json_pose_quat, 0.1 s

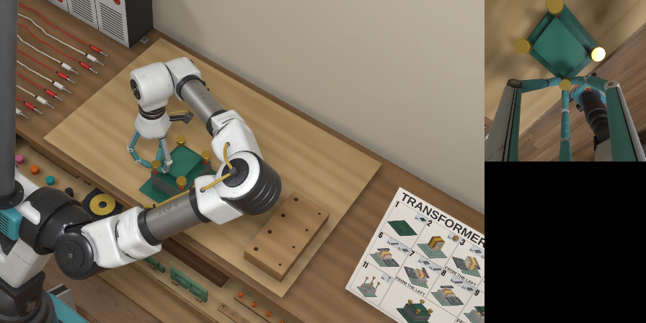R 421 -105 921, 0 0 -100, -96 -27 0, 18, tips 0 -15 197, 13 9 198, -13 8 198. Base. Camera -334 -824 2343, 51 31 -80, 60 -80 6
{"arm": {"position": [0.421, -0.105, 0.921], "rotation": [0.001, 0.796, -0.605, 0.001], "gripper": 0.018, "thumb": [0.000, -0.015, 0.197], "index": [0.013, 0.009, 0.198], "middle": [-0.013, 0.008, 0.198]}, "base": [0.000, 0.000, 0.000]}

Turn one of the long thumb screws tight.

{"arm": {"position": [0.421, -0.105, 0.922], "rotation": [0.001, 0.786, -0.619, 0.001], "gripper": 0.042, "thumb": [0.000, 0.017, 0.183], "index": [-0.029, -0.016, 0.173], "middle": [0.028, -0.016, 0.174]}}
